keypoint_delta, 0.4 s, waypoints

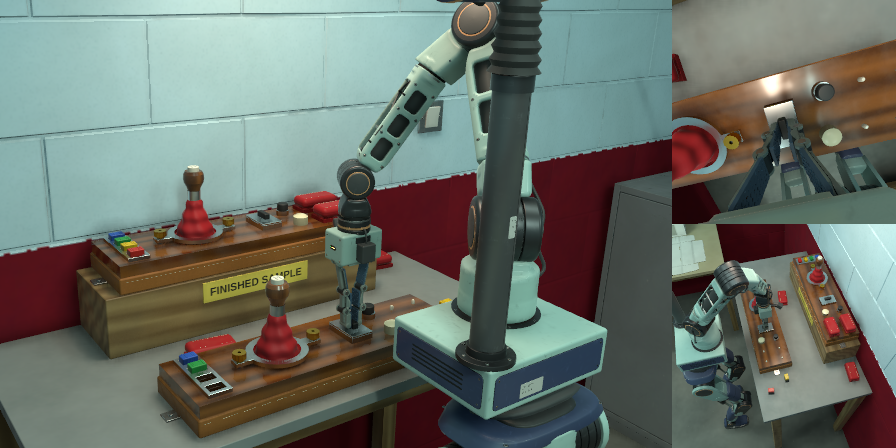R 47 653 1379, 0 100 -1, 82 0 58, 13. Base. Camera 751, 1 32 95, 100 -3 0

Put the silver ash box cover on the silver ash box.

R501500499486501493511501511 B500500500
